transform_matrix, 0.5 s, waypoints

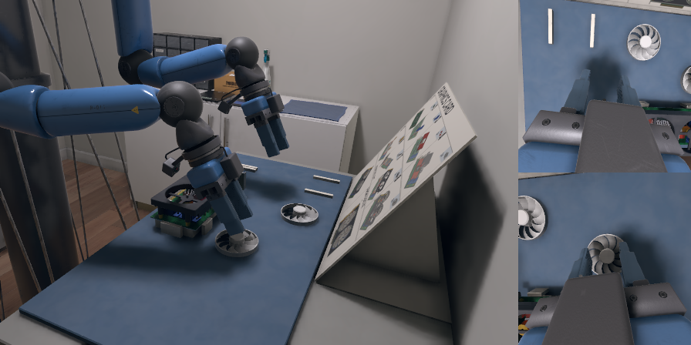R 516 -70 914, 48 7 -87, 13 -99 0, 43. L 498 176 969, 47 -5 -88, -9 -100 0, 44. Base. Camera 738 -577 1253, -32 86 -41, 93 37 6
right matrix: 0.865 0.130 0.484 0.516 0.111 -0.991 0.068 -0.070 0.489 -0.005 -0.872 0.914; gripper: 0.043
left matrix: 0.878 -0.092 0.470 0.498 -0.080 -0.996 -0.045 0.176 0.472 0.002 -0.882 0.969; gripper: 0.044
base: 0.000 0.000 0.000

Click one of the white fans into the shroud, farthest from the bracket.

right matrix: 0.865 0.130 0.484 0.517 0.111 -0.991 0.068 -0.070 0.489 -0.005 -0.872 0.887
left matrix: 0.877 -0.091 0.471 0.498 -0.081 -0.996 -0.041 0.176 0.473 -0.002 -0.881 0.969
